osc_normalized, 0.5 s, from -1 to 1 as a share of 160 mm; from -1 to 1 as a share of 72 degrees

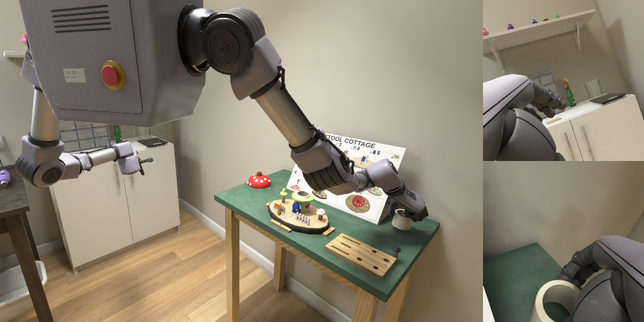R 488 -687 58, 34 -1 -94, 1 -100 2, 52, tips 15 13 125, 23 79 126, 5 80 126, -11 40 62, -27 37 56. L 500 453 108, 65 29 -70, -40 -66 -64, 96, tips 15 12 123, 26 -105 124, 5 -106 125, -16 -106 122, -40 -102 103. Base. Camera -450 -410 528, 89 31 -33, 33 -94 1

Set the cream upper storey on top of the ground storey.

[0.001, 0.001, 0.068, 0.000, 0.000, 0.000, 0.23, 0.000, 0.000, 0.000, 0.006, 0.007, -0.001, 0.000, 0.000, 0.000, 0.000, 0.003, -0.020, -0.001, 0.003, -0.017, 0.000, 0.000, 0.000, 0.000, 0.000, 0.000, -1.00, 0.000, 0.000, 0.000, 0.000, 0.000, 0.000, 0.000, 0.000, 0.000, 0.000, 0.000, 0.000, 0.000, 0.000, 0.000, 0.000, 0.000, 0.000]
